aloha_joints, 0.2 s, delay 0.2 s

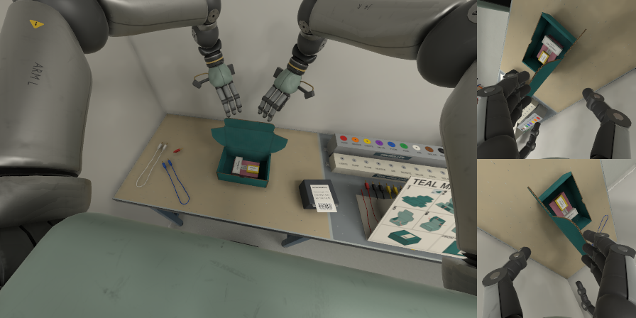R joints 112 4 -123 55 -68 54 -2, 633 -19 301, -18 28 -94, -81 49 30, 85, tips 0 -52 145, 23 50 147, 0 50 147, -23 50 147. L joints 114 21 -122 65 -73 49 -12, 626 149 301, -17 -30 -94, 81 50 -30, 85, tips 0 53 145, 23 -50 147, 0 -50 146, -23 -50 146. Torso joints 807. Base. Head 11 56. Camera 129 16 701, 54 11 -83, 19 -98 0
[1.989, 0.362, -2.125, 1.136, -1.267, 0.854, -0.208, 0.68, 0.000, 0.053, 0.145, 0.023, -0.050, 0.147, 0.000, -0.050, 0.146, -0.023, -0.050, 0.146, 1.962, 0.062, -2.151, 0.961, -1.181, 0.951, -0.030, 0.67, 0.000, -0.052, 0.145, 0.023, 0.050, 0.147, 0.000, 0.050, 0.147, -0.023, 0.050, 0.147, 0.807, 0.000, 0.000, 0.000, 0.193, 0.977]

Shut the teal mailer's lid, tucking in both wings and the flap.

[1.987, 0.362, -2.126, 1.134, -1.266, 0.854, -0.209, 0.68, 0.000, 0.053, 0.145, 0.023, -0.051, 0.147, 0.000, -0.050, 0.146, -0.023, -0.050, 0.146, 1.961, 0.066, -2.144, 0.967, -1.180, 0.940, -0.024, 0.68, 0.000, -0.052, 0.145, 0.023, 0.051, 0.147, 0.000, 0.051, 0.147, -0.023, 0.051, 0.146, 0.807, 0.000, 0.000, 0.000, 0.193, 0.977]
